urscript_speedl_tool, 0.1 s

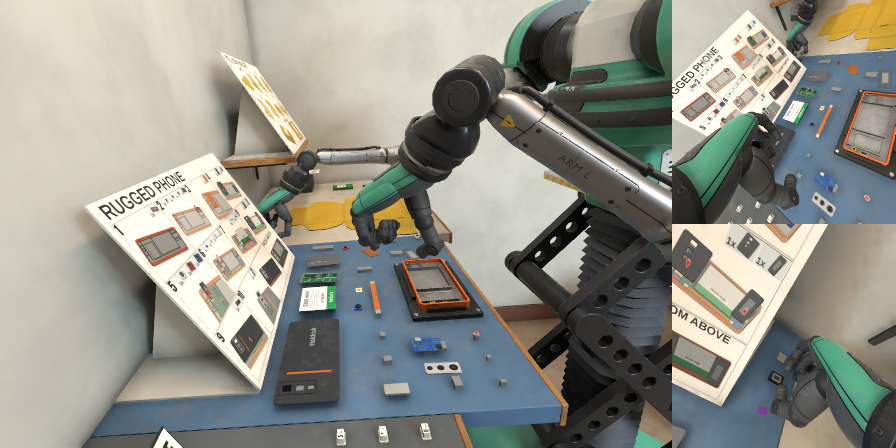R -186 322 849, 1 99 -16, -100 1 -1, 10, tips 17 29 106, 18 65 107, 6 44 74, -10 40 66, -21 39 60. L 66 194 436, 11 99 10, 80 -3 -60, 35, tips 15 -12 111, 15 -82 113, 7 -43 74, -10 -40 66, -22 -39 60. Base. Camera 349, -3 32 95, 100 8 0

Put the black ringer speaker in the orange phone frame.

speedl(in_tool([0.005, 0.014, 0.000, 0.00, 0.00, 0.00]), a=5) # right
rq_move(228) # right
set_thumb([0.000, 0.000, 0.000]) # right
set_index([0.000, 0.000, 0.000]) # right
set_middle([0.000, 0.000, 0.000]) # right
set_ring([0.000, 0.000, 0.000]) # right
set_little([0.000, 0.000, 0.000]) # right
speedl(in_tool([-0.021, 0.005, -0.020, 0.00, 0.04, 0.17]), a=5) # left
rq_move(160) # left
set_thumb([0.000, 0.000, 0.000]) # left
set_index([0.000, 0.000, 0.000]) # left
set_middle([0.000, 0.000, 0.000]) # left
set_ring([0.000, 0.000, 0.000]) # left
set_little([0.000, 0.000, 0.000]) # left
set_base([0.000, 0.000, 0.00])
